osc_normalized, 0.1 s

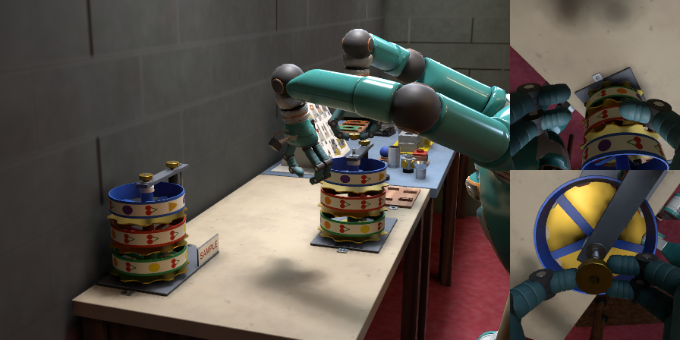R 450 129 258, 1 0 -100, -84 -55 -1, 20, tips 0 -21 129, 12 18 130, -12 15 130. L 506 329 204, -14 -22 -97, 84 -55 0, 41, tips 0 29 130, 12 -28 131, -12 -28 131. Base. Camera 82 1750 597, 35 -90 -24, -93 -36 -1

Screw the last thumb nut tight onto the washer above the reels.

[0.002, 0.000, -0.007, -0.005, 0.008, 0.001, 0.92, 0.000, 0.000, 0.000, 0.000, 0.000, 0.000, 0.000, 0.000, 0.000, 0.000, 0.000, 0.000, 0.000, 0.000, 0.000, 0.35, 0.000, 0.000, 0.000, 0.000, 0.000, 0.000, 0.000, 0.000, 0.000, 0.000, 0.000, 0.000]
